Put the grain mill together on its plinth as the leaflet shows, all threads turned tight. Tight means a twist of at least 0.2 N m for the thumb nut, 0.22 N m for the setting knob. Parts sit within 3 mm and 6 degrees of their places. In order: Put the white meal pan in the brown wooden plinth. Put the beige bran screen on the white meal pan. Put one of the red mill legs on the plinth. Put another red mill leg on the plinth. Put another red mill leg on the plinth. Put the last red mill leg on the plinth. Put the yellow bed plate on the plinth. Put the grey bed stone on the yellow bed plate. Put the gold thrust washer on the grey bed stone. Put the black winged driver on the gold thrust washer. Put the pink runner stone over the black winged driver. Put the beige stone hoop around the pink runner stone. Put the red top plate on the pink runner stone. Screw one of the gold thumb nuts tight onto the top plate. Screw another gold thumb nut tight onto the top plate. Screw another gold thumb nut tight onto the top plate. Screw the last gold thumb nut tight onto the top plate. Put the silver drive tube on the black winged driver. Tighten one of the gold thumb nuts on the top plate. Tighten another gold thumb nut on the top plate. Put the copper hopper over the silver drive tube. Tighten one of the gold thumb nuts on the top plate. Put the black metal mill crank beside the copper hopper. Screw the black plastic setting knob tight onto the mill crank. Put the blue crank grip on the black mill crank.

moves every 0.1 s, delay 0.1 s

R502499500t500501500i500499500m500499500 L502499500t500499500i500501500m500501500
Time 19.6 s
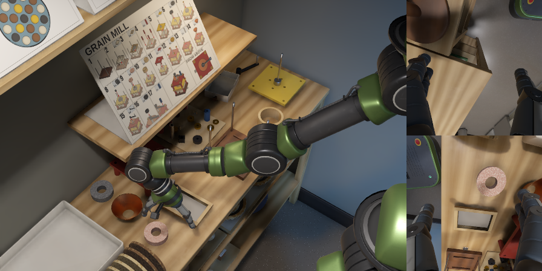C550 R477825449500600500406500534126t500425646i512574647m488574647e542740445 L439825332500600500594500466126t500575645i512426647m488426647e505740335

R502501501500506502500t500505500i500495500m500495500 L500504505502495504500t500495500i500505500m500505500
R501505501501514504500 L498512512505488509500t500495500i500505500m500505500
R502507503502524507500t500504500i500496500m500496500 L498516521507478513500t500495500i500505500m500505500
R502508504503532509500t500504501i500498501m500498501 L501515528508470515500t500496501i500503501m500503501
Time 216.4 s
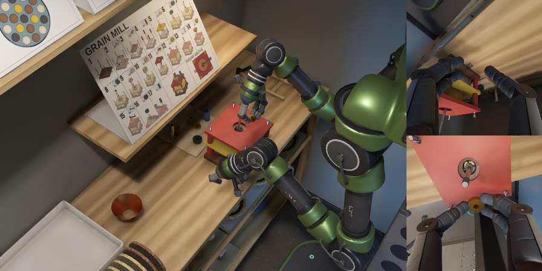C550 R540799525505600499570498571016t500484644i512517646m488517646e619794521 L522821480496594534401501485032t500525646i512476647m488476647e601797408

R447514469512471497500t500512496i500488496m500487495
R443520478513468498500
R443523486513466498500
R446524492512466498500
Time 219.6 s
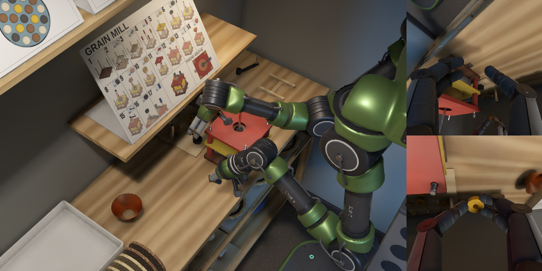C550 R499809523464593498463484409016t500483645i512516646m488516646e594781510 L522821480496594534401501485032t500525646i512476647m488476647e601797408

R532491521510476483500
R521504516507485487500
R511509510504493492500
R505505505502497496500
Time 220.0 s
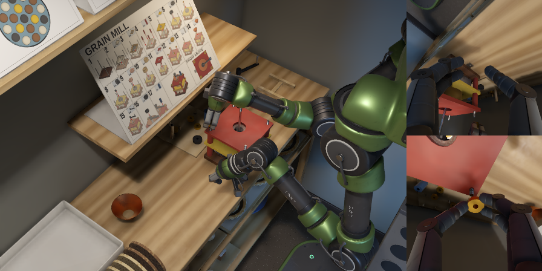C550 R509807530482598501487499401016t500483645i512516646m488516646e597783512 L522821480496594534401501485032t500525646i512476647m488476647e601797408

R502501501
hold
Rm500489496
hold
R501500500499500499500
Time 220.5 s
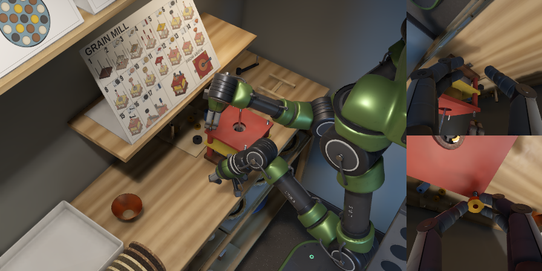C550 R510808531484599502488500401016t500483645i512516646m488516646e597783512 L522821480496594534401501485032t500525646i512476647m488476647e601797408

R501500500497500496500
R501501500497500495500
R501503499498500496500
R502505499
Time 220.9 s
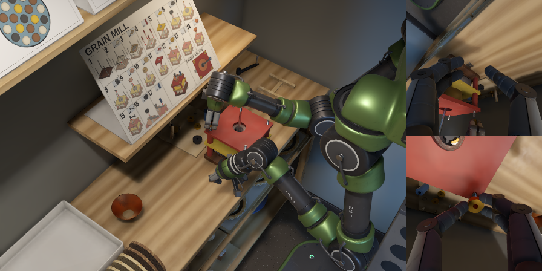C550 R510808531488599500488498401016t500483645i512516646m488516646e596782512 L522821480496594534401501485032t500525646i512476647m488476647e601797408

R502506499
R502506500
R502507500
R501499500
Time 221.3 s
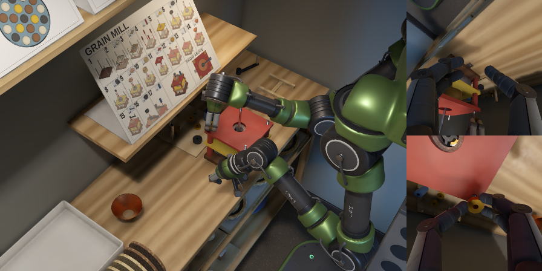C550 R510810530489599499488498401016t500483645i512516646m488516646e596782512 L522821480496594534401501485032t500525646i512476647m488476647e601797408

hold
hold
hold
R502499500
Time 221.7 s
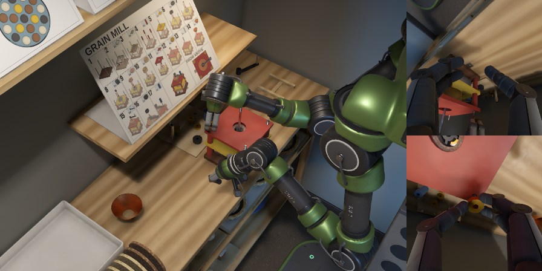C550 R510810530489599499488498401016t500483645i512516646m488516646e595782512 L522821480496594534401501485032t500525646i512476647m488476647e601797408

hold
hold
R502500500
R503500500
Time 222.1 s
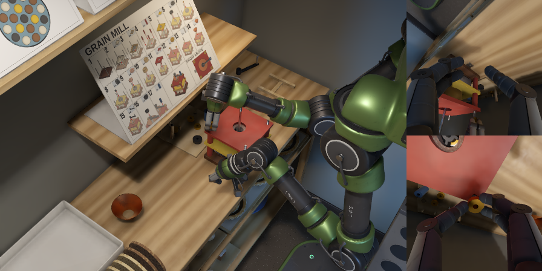C550 R510809530489599499488498401016t500483645i512516646m488516646e595782512 L522821480496594534401501485032t500525646i512476647m488476647e601797408

R503500501
R502500502
R500500502
R498500501
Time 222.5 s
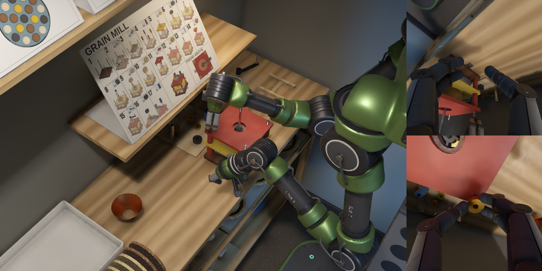C550 R510810531489599499488498401016t500483645i512516646m488516646e596782512 L522821480496594534401501485032t500525646i512476647m488476647e601797408

R498500499
R499500498
R502500497
R503500497
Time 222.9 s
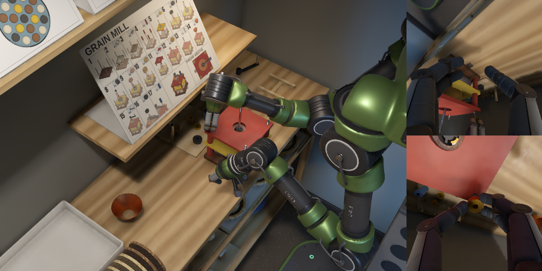C550 R509810531490599499488498401016t500483645i512516646m488516646e595782512 L522821480496594534401501485032t500525646i512476647m488476647e601797408

R504500498
R504501500
R502501500
hold
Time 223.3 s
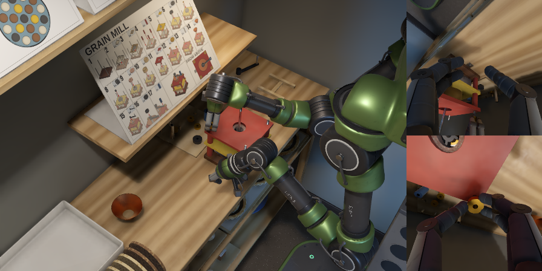C550 R510810530489599499488498401016t500483645i512515646m488516646e596782512 L522821480496594534401501485032t500525646i512476647m488476647e601797408

hold
hold
R501500500
R501502500
R500505500
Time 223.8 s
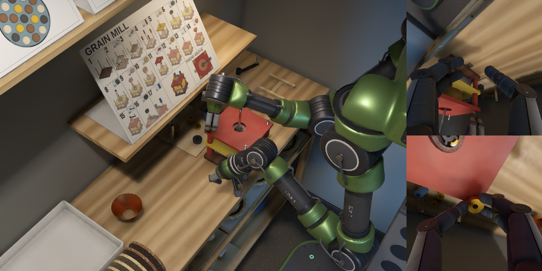C550 R510810530489599499488498401016t500483645i512515646m488516646e596782512 L522821480496594534401501485032t500525646i512476647m488476647e601797408

R501506500
R501507500
R501505500
hold
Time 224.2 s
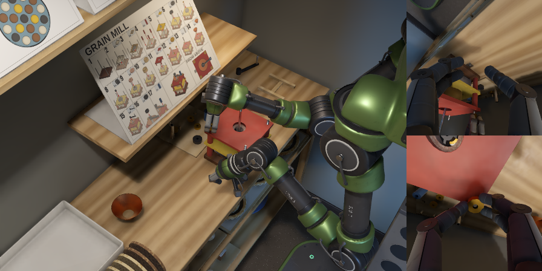C550 R510812530489599499488498401016t500483645i512515646m488516646e596783512 L522821480496594534401501485032t500525646i512476647m488476647e601797408

hold
Rt500512495i500491496m500490497
Rt500505498i500496499m500496499
Rt500499500i500501500m500501500
Rt500498500i500502500m500502500
Rt500497500i500503500m500503500
Ri500503500m500503500
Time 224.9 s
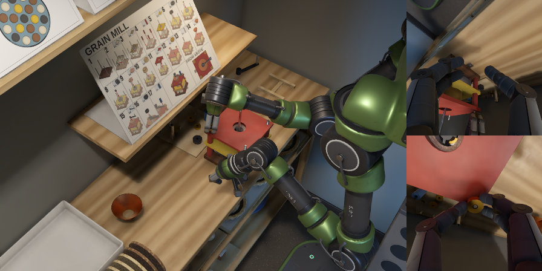C550 R510813530489599499488498401019t500481645i512517646m488517646e596783512 L522821480496594534401501485032t500525646i512476647m488476647e601797408

hold
Rm500501500
Rt500499500i500502500
R501499499501490499500m500501500
R501498499504476497500i500502501
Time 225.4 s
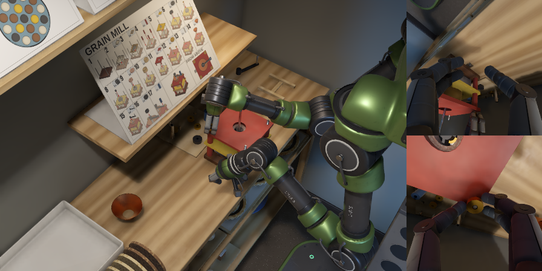C550 R510813530489599499488498401024t500479645i512520646m488520646e596783512 L522821480496594534401501485032t500525646i512476647m488476647e601797408

R501498499506463497500t500499501
R501498499508457497500
R501498499509456499500t500499500
R501498499509456500500m500501501
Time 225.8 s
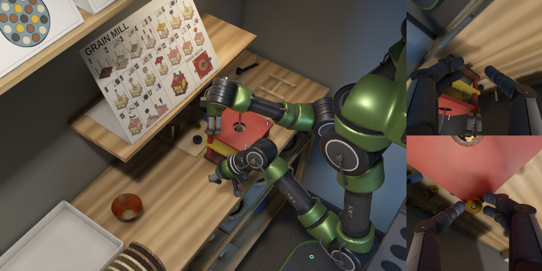C550 R510813530493600502529504404027t500477646i512522647m488521646e602786512 L522821480496594534401501485032t500525646i512476647m488476647e601797408

R501498499509455501500
R501498499508455502500
R505500497502465498500
R511501494495480491500
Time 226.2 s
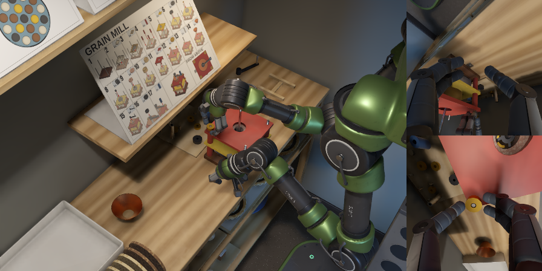C550 R509813530490599507568512428028t500477645i512522647m488522647e608790512 L522821480496594534401501485032t500525646i512476647m488476647e601797408

R517502502493492490500
R521502515495498494500
R515500525504500506500t500507499
R501496529515501520500t500508499
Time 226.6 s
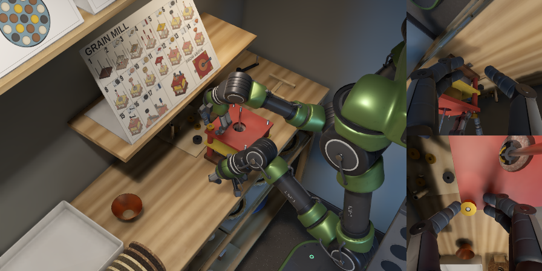C550 R514813532497600502581503441032t500473646i512522647m488522647e611791515 L521821480496594534401501485032t500525646i512476647m488476647e601797408

R486494513517501523500t500503500
R475496490512500516500
R470497470t500499500
R466499458501500502500t500499500m500496499
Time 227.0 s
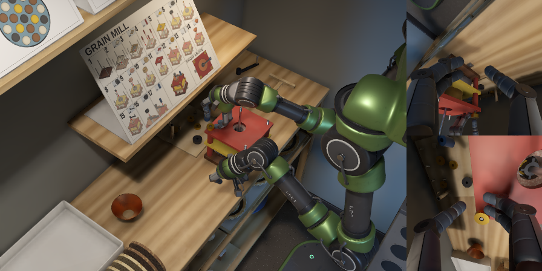C550 R511812537478596517577527443028t500478645i512522647m488526648e617794513 L522820480496594534401501485032t500525646i512476647m488476647e601797408

R479503462494501492500m500489498
R499505470484501480500i500492499m500492498
R519505491482500477500i500492498m500498499
R530502511487500483500i500497499
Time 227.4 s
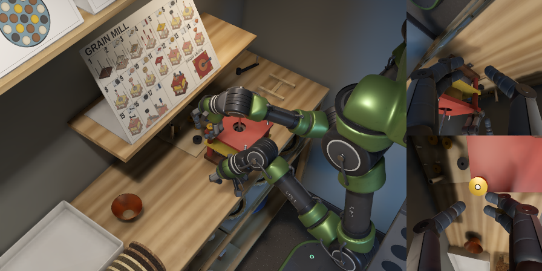C550 R504813524485598512579519441028t500477645i512524647m488521646e608790510 L522821480496594534401501485032t500525646i512476647m488476647e601797408

R532499526i500499500m500501501
R531498534499500499500i500501500
R520498536507500509500
R503496532516500521500t500509498
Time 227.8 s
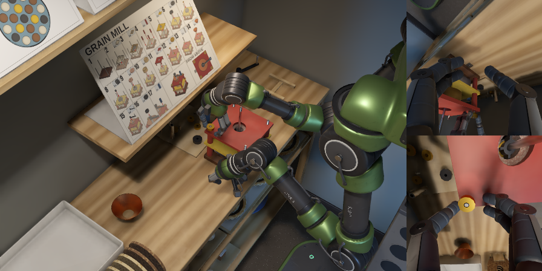C550 R513813530499600501581501441035t500470647i512521646m488522647e608790514 L522821480496594534401501485032t500525646i512476647m488476647e601797408

R485495514517500523500t500504499
R474496489513500516500t500501500
R469497469
R466499458501500502500m500497499
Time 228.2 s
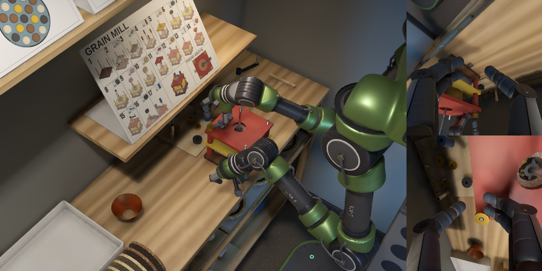C550 R511812537478596516577527443028t500478645i512522646m488524647e617794513 L522820480496594534401501485032t500525646i512476647m488476647e601797408

R479503462493501492500m500489498
R499505470484501481500i500492499
R519505491483501477500i500492499m500498500
R530502511487500483500i500497500
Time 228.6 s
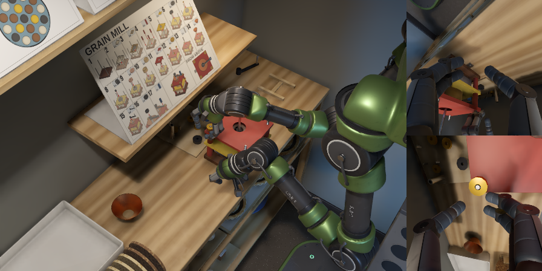C550 R504813524485598511579519441028t500477646i512524647m488521646e608790510 L522821480496594534401501485032t500525646i512476647m488476647e601797408

R532499526i500499500m500501500
R530498534498500499500
R519498536507500509500
R503496532516500521500t500509498
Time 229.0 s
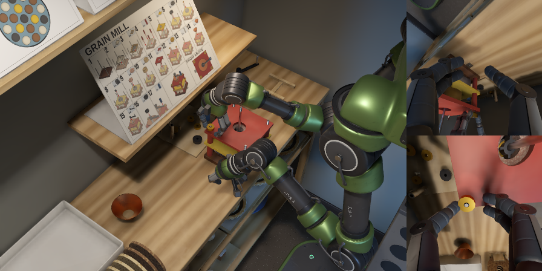C550 R512813530499600500580501441034t500470647i512521646m488521647e608790514 L522821480496594534401501485032t500525646i512476647m488476647e601797408

R485495514518500523500t500504499
R475496489513500516500t500501500
R469497469
R466499458501500503500t500499500
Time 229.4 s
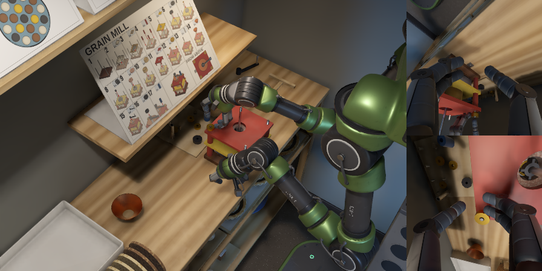C550 R511812537479596517577527443028t500478645i512521646m488525647e617794513 L522820480496594534401501485032t500525646i512476647m488476647e601797408

R479503463493501492500m500489499
R499505470484501481500
R519505491482500477500i500491499m500498500
R530502510487499483500i500498500
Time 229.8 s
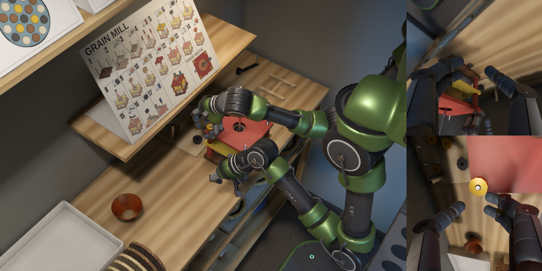C550 R504813524485598511579519441028t500477645i512524647m488521647e608790510 L522821480496594534401501485032t500525646i512476647m488476647e601797408

R532499526
R530498534499500499500
R519498536507501509500t500505499
R502496532516501521500t500509498
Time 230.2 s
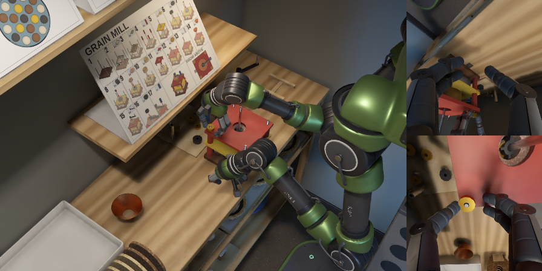C550 R513813530499600500581501441034t500470647i512521647m488521647e608790514 L522821480496594534401501485032t500525646i512476647m488476647e601797408

R485495514518500523500t500504499
R474496489513500516500t500501500
R469497469
R466499457501500503500
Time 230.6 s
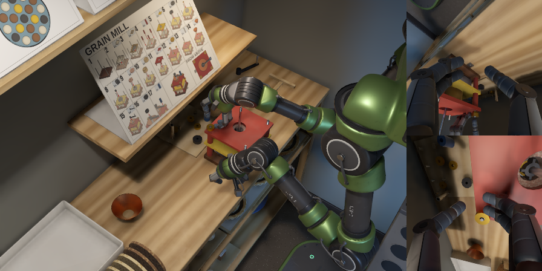C550 R511812537479596517577527443028t500478645i512521647m488524647e617794514 L522820480496594534401501485032t500525646i512476647m488476647e601797408

R479503462493501492500m500489498
R498505470484500481500i500492499m500492498
R519505491482500477500i500491498m500498499
R530501511487500483500i500497499
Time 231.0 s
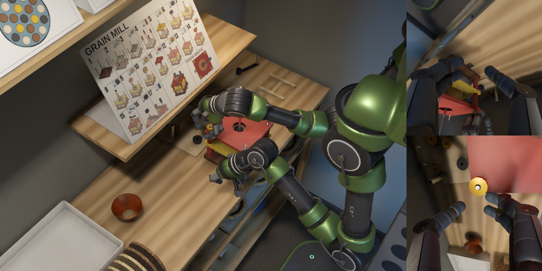C550 R504813524485598511579519441028t500477645i512524647m488521646e608790510 L522821480496594534401501485032t500525646i512476647m488476647e601797408

R533499526m500501501
R530498534499500499500i500501500
R519499536507500509500
R502496532516500521500t500509498
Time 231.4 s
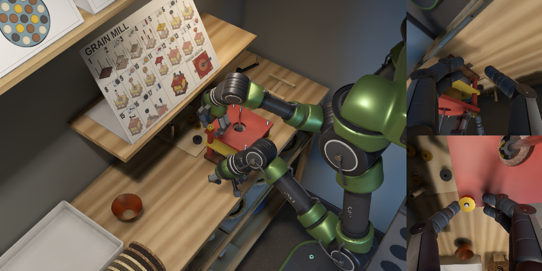C550 R513813530499600501580501441034t500470647i512521646m488522647e608790514 L522821480496594534401501485032t500525646i512476647m488476647e601797408

R485495513518500523500t500504499
R474495489513500516500t500501500
R469497469t500499500
R467499458500500503500
